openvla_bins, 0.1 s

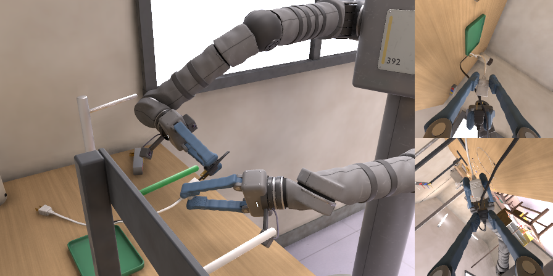R 8 55 825, 59 52 -62, 27 59 76, 20. L -34 121 779, -95 8 30, -27 -69 -67, 24. Camera 575, -1 -91 -42

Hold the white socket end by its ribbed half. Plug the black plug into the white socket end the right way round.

128 128 127 126 127 128 2 128 128 128 129 128 129 0
